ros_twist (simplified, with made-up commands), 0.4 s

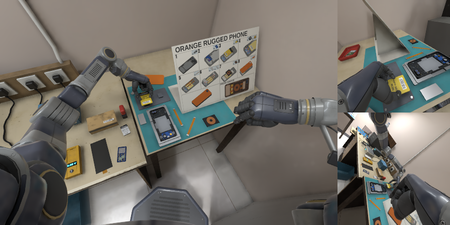R 350 -172 222, 23 40 -89, 11 90 43, 0, tips 21 44 80, 17 48 124, 6 43 74, -10 40 66, -22 39 60. L 560 171 39, -38 -19 -91, -45 89 -1, 23, tips 15 -20 124, 15 -72 125, 7 -44 65, -10 -42 58, -21 -41 52. Base. Head 6 56. Camera 104 7 603, 55 6 -83, 11 -99 0

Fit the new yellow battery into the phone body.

right_twist: {linear: {x: 0.000, y: 0.000, z: 0.000}, angular: {x: 0.00, y: 0.00, z: 0.00}}
right_gripper: {position: 0.000}
right_thumb: {thumb_x: 0.000, thumb_y: 0.000, thumb_z: 0.000}
right_index: {index_x: 0.000, index_y: 0.000, index_z: 0.000}
right_middle: {middle_x: 0.000, middle_y: 0.000, middle_z: 0.000}
right_ring: {ring_x: 0.000, ring_y: 0.000, ring_z: 0.000}
right_little: {little_x: 0.000, little_y: 0.000, little_z: 0.000}
left_twist: {linear: {x: -0.125, y: -0.101, z: 0.039}, angular: {x: 0.00, y: 0.00, z: 0.02}}
left_gripper: {position: 0.008}
left_thumb: {thumb_x: 0.000, thumb_y: 0.000, thumb_z: 0.000}
left_index: {index_x: 0.000, index_y: 0.000, index_z: 0.000}
left_middle: {middle_x: 0.000, middle_y: 0.000, middle_z: 0.003}
left_ring: {ring_x: 0.000, ring_y: 0.000, ring_z: 0.000}
left_little: {little_x: -0.001, little_y: 0.002, little_z: 0.004}
cmd_vel: {linear: {x: 0.000, y: 0.000}, angular: {z: 0.000}}
head: {pan: 0.00, tilt: 0.00}
